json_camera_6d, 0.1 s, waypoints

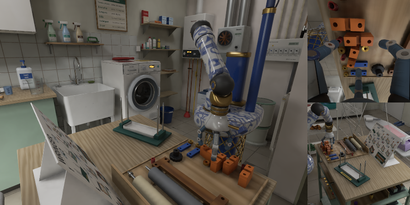R 234 179 639, -1 95 31, -98 5 -17, 98, tips 0 -57 147, 50 29 146, -49 28 147. Base. Camera 444, 1 -95 -30
{"arm": {"position": [0.234, 0.179, 0.639], "rotation": [0.182, 0.302, -0.936, -0.983, 0.051, -0.175], "gripper": 0.098, "thumb": [0.000, -0.057, 0.147], "index": [0.050, 0.029, 0.146], "middle": [-0.049, 0.028, 0.147]}, "base": [0.000, 0.000, 0.000]}

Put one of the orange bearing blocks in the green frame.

{"arm": {"position": [0.234, 0.204, 0.647], "rotation": [0.183, 0.302, -0.936, -0.983, 0.051, -0.175], "gripper": 0.099, "thumb": [0.000, -0.059, 0.147], "index": [0.050, 0.029, 0.147], "middle": [-0.049, 0.028, 0.147]}, "base": [0.000, -0.001, 0.000]}
